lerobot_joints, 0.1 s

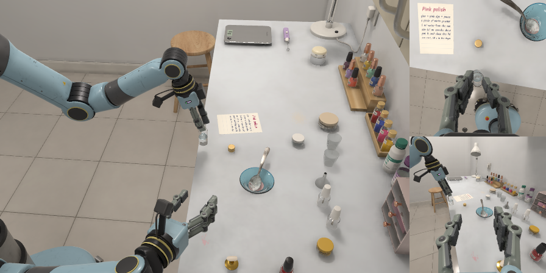R joints 35 -2 75 72 -71 107, 640 -17 204, 38 91 -15, 92 -38 8, 60. L joints 38 13 85 11 -103 6, 608 338 111, 30 3 -95, 14 -99 1, 17. Torso joints 409. Camera 717 -516 856, -9 73 -68, 99 10 -2
{"right_j1.pos": 34.8, "right_j2.pos": -1.9, "right_j3.pos": 75.1, "right_j4.pos": 72.5, "right_j5.pos": -70.7, "right_j6.pos": 106.9, "right_grip.pos": 57, "left_j1.pos": 38.0, "left_j2.pos": 12.8, "left_j3.pos": 85.5, "left_j4.pos": 10.6, "left_j5.pos": -102.9, "left_j6.pos": 6.3, "left_grip.pos": 17, "t1.pos": 409.1}

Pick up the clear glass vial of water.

{"right_j1.pos": 35.1, "right_j2.pos": -2.6, "right_j3.pos": 73.9, "right_j4.pos": 72.1, "right_j5.pos": -70.2, "right_j6.pos": 106.0, "right_grip.pos": 57, "left_j1.pos": 41.7, "left_j2.pos": 7.3, "left_j3.pos": 84.6, "left_j4.pos": 8.8, "left_j5.pos": -106.0, "left_j6.pos": -1.7, "left_grip.pos": 0, "t1.pos": 409.1}
